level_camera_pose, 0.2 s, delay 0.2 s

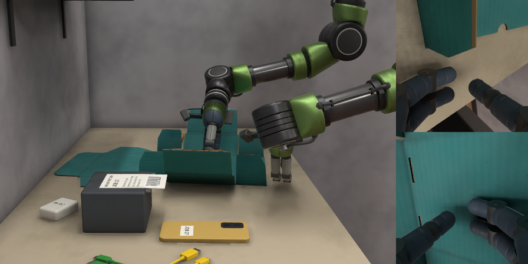R 27 338 1111, -12 90 -41, 6 42 90, 13, tips 0 -16 145, 12 15 147, -12 15 146. L 193 326 1027, 16 81 56, 22 -58 78, 13, tips 0 15 145, 12 -14 146, -12 -14 146. Base. Camera 363, 0 23 97, 100 0 0
R507585528488590459506542590013t500500500i500500500m500500500 L548581507516581556522442578013t500500500i500500500m500500500 B500500500

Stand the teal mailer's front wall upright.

R507586528488590459506542591026m500525505 L547582507517581556522441578013
